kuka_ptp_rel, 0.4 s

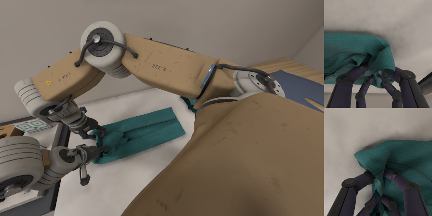R joints 105 -11 -125 64 -63 25 -69, 451 -73 17, 3 -5 -100, -56 -83 3, 2, tips 0 -4 146, 0 14 146. L joints 98 -4 -110 100 -56 -24 67, 396 -37 17, 38 -30 -88, 56 83 -4, 2, tips 0 5 145, 0 -14 145. Torso joints 432. Base. Head -54 49. Camera 72 -63 498, 38 -53 -76, -81 -58 0

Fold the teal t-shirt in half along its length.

R: PTP_REL {A1 0.63, A2 0.62, A3 0.60, A4 1.36, A5 -0.31, A6 -0.31, A7 0.46}
R: GRIP(0.0)
R: SET_thumb({thumb_x 0.0, thumb_y 7.7, thumb_z -5.8})
R: SET_index({index_x 0.0, index_y -9.1, index_z -8.1})
L: PTP_REL {A1 0.35, A2 0.20, A3 0.47, A4 0.78, A5 -0.33, A6 -0.12, A7 0.64}
L: GRIP(0.0)
